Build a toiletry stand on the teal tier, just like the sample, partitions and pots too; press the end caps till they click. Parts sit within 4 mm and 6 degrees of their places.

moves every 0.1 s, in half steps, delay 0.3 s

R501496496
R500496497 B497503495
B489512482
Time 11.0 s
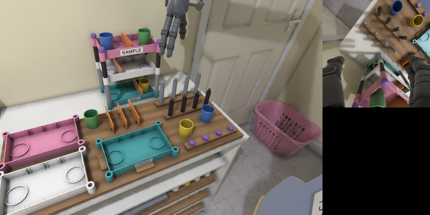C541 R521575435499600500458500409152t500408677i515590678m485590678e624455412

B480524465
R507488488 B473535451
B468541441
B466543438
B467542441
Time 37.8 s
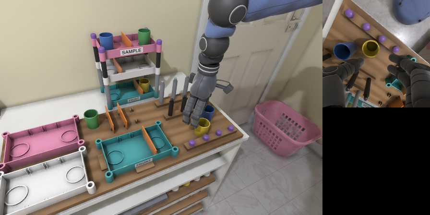C541 R542616376499600500448500414060t500458677i515540678m485540678e643503393

R509510499500476500500
R503518497500482500500
R499512497
hold
hold
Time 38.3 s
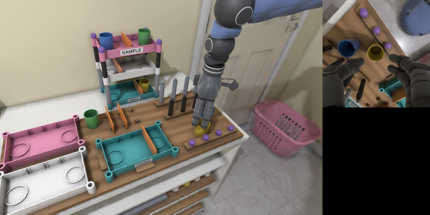C541 R545617376500600500473500404060t500458677i515540678m485540678e648504392

hold
R506492496500510500500
R510488497501520498500
R512486498501526498500
R510488497500532500500e519502497
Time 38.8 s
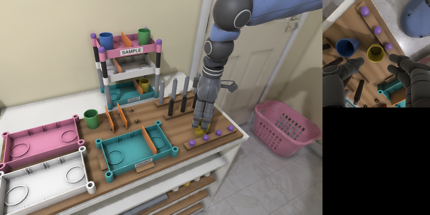C541 R545618376500600500474500404060t500458677i515540678m485540678e647505393

R508490497502534501500e514502497
R507490499502534501500e516504498
R507492499500534500500
R507496499500534500500
R505502498500534500500
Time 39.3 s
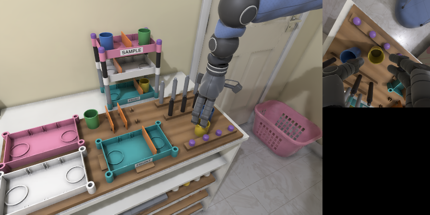C541 R548616376500600500448500415060t500458677i515540678m485540678e650504392

R502508496500534500500
R501512498500530500500
R501512498500522500500
R500506496500512500500
hold
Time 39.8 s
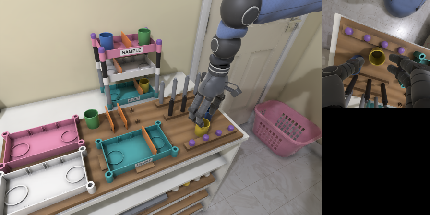C541 R549617377500600500423500436060t500458677i515540678m485540678e652506392

hold
R501496498
Re505496498
hold
R499506497
R501526498
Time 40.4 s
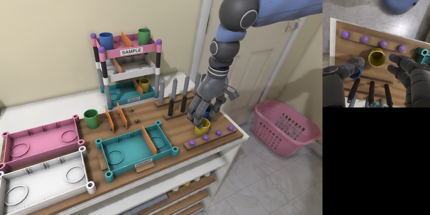C541 R549619376500600500418500442060t500458677i515540678m485540678e652508392

R501536498
R501534498
R502522496
hold
R500498496
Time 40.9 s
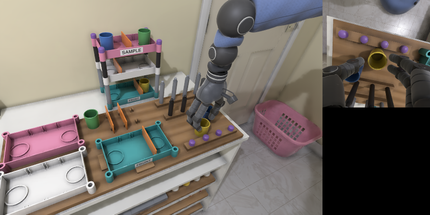C541 R549624377500600500418500442060t500458677i515540678m485540678e651509393

hold
hold
Rt500506500i500495500m500495500
R501498498
Rt500506500i500495500m500495500
Rt500506500i500495500m500495500
